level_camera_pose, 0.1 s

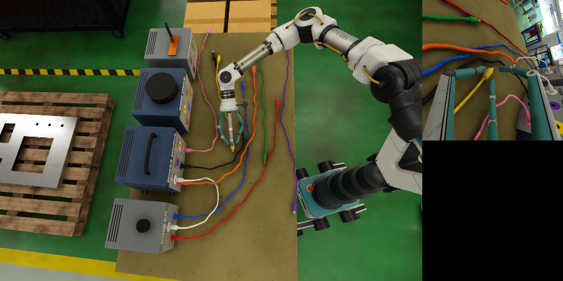R -29 1056 346, 4 53 -85, -86 -42 -30, 35, tips 0 -24 199, 20 12 200, -21 12 200. Base. Camera 1089, -11 94 32, 99 12 0
R493764336504553415414458470035t500500500i500500500m500500500 B500500500

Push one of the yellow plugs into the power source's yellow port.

R493768336504553415415458469022t500509500i495497500m505497500
